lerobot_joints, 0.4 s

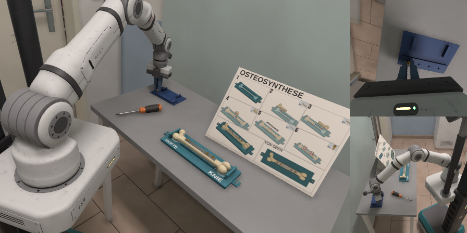R joints -84 55 72 0 53 0, 134 665 34, 0 0 -100, 99 -11 0, 7. Torso joints 544. Base. Camera 433 -363 596, -15 82 -56, 96 26 12
{"j1.pos": -83.6, "j2.pos": 55.4, "j3.pos": 71.6, "j4.pos": 0.1, "j5.pos": 52.9, "j6.pos": -0.3, "grip.pos": 7, "t1.pos": 543.8, "forward.pos": 0.0, "left.pos": 0.0, "turn_left.pos": 0.0}

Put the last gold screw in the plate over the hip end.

{"j1.pos": -82.4, "j2.pos": 49.7, "j3.pos": 75.6, "j4.pos": 0.0, "j5.pos": 54.7, "j6.pos": -7.8, "grip.pos": 0, "t1.pos": 543.9, "forward.pos": -0.2, "left.pos": 0.0, "turn_left.pos": 0.0}
